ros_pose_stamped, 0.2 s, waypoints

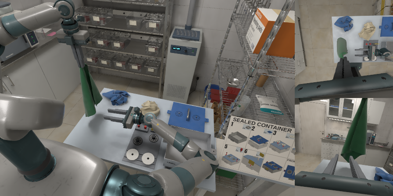R 522 102 178, -1 99 -10, 100 1 0, 45. L 564 222 467, 0 0 -100, 13 -99 0, 3. Base. Camera -52 -285 912, 71 19 -68, 27 -96 2
right_pose: {position: {x: 0.5224, y: 0.1017, z: 0.1777}, orientation: {x: -0.522, y: -0.528, z: -0.470, w: 0.478}}
right_gripper: {position: 0.0449}
left_pose: {position: {x: 0.5638, y: 0.2223, z: 0.4675}, orientation: {x: 0.998, y: 0.064, z: 0.000, w: 0.002}}
left_gripper: {position: 0.0026}
base: {forward: 0.0000, left: 0.0000, turn_left: 0.000}

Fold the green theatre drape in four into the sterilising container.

right_pose: {position: {x: 0.5218, y: 0.1097, z: 0.1750}, orientation: {x: -0.520, y: -0.527, z: -0.472, w: 0.479}}
left_pose: {position: {x: 0.5644, y: 0.2226, z: 0.4674}, orientation: {x: 1.000, y: -0.005, z: -0.001, w: 0.002}}
left_gripper: {position: 0.0033}
base: {forward: 0.0000, left: -0.0002, turn_left: 0.000}
